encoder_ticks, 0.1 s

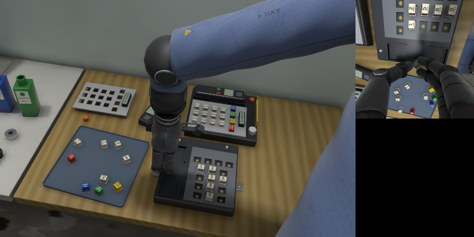R joints 124 22 -125 127 -55 7 3, 614 -54 80, 11 1 -99, -99 -11 -11, 8, tips 0 -16 176, 15 15 178, -15 15 178. Torso joints 577. Base. Camera 63 -184 806, 69 13 -71, 25 -97 6
3462,2298,622,3493,1418,2126,2082,8,0,-16,176,15,15,178,-15,15,178,577,0,0,2048

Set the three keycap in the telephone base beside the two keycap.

3475,2342,596,3507,1449,2110,1833,0,0,-12,175,15,13,178,-15,12,177,576,0,0,2048
